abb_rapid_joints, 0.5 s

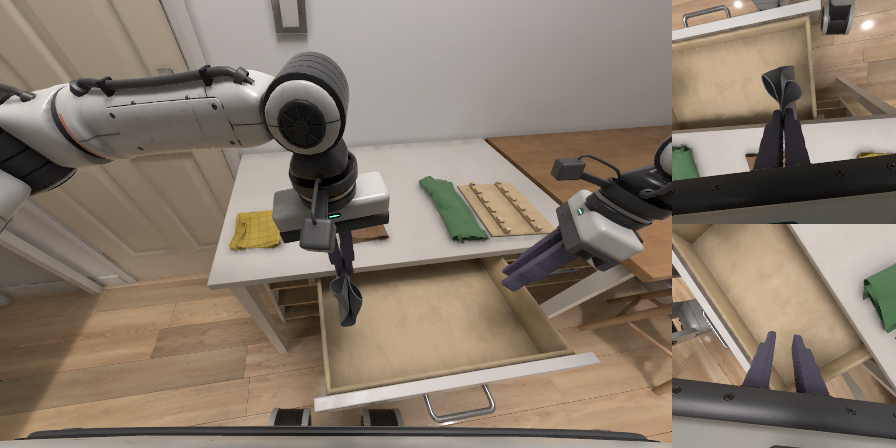R joints 92 83 -89 117 -75 87 -20, 354 -328 883, -5 25 -97, 81 -56 -19, 24. L joints 96 18 -83 113 97 -89 103, 346 -13 932, 2 -14 -99, -13 98 -14, 4. Torso joints 292. Base. Head 0 48. Camera 149 0 1259, 67 0 -74, 0 -100 0
T_ROB_R: MoveAbsJ [91.9,82.9,-88.9,117.1,-74.7,86.6,-20.1], vmax, fine, tool0;
T_ROB_R: g_MoveTo 23.8;
T_ROB_L: MoveAbsJ [96.3,18.5,-82.5,112.8,97.3,-88.7,103.0], vmax, fine, tool0;
T_ROB_L: g_MoveTo 4.1;
Set_torso [291.8];
Set_base [0.0,0.0,0.0];
Set_head [0.1,48.1];

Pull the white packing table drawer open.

T_ROB_R: MoveAbsJ [98.0,68.6,-91.6,101.8,-78.4,90.9,-4.4], vmax, fine, tool0;
T_ROB_L: MoveAbsJ [95.6,10.0,-84.9,105.3,94.3,-84.0,103.7], vmax, fine, tool0;
T_ROB_L: g_MoveTo 1.3;
Set_torso [287.4];
Set_base [-0.1,0.0,0.0];
